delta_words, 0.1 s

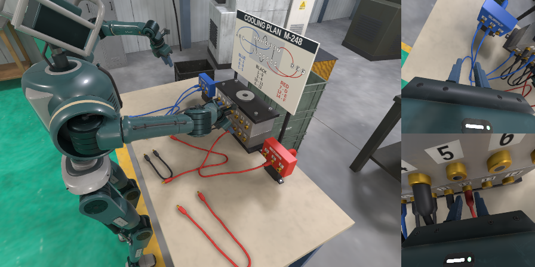R 156 745 867, 51 82 26, 45 0 -89, 28. L -169 518 1145, 27 92 29, 71 1 -70, 28. Base. Camera 808, 0 67 75, 100 -1 0

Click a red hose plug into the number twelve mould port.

R left 3 up 6 near 3 tipaway 0 L right 0 B500500500
